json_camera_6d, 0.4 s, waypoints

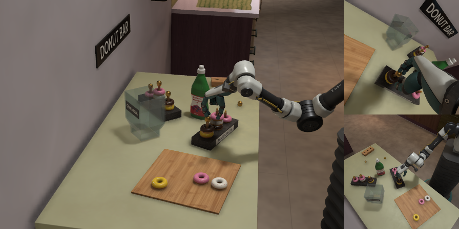R 158 0 1795, -3 89 46, -83 -28 48, 31, tips 15 24 125, 23 70 126, 6 70 125, -10 41 62, -21 39 58. Base. Camera 935, 1 -89 -45
{"arm": {"position": [0.158, 0.000, 1.795], "rotation": [-0.551, 0.366, -0.750, -0.834, -0.276, 0.478], "gripper": 0.031, "thumb": [0.015, 0.024, 0.125], "index": [0.023, 0.070, 0.126], "middle": [0.006, 0.070, 0.125], "ring": [-0.010, 0.041, 0.062], "little": [-0.021, 0.039, 0.058]}, "base": [0.000, 0.000, 0.000]}

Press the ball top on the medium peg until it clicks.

{"arm": {"position": [0.161, 0.013, 1.800], "rotation": [-0.551, 0.368, -0.749, -0.834, -0.274, 0.479], "gripper": 0.031, "thumb": [0.015, 0.024, 0.125], "index": [0.023, 0.070, 0.126], "middle": [0.006, 0.070, 0.125], "ring": [-0.010, 0.042, 0.065], "little": [-0.021, 0.039, 0.059]}, "base": [0.000, 0.000, 0.000]}
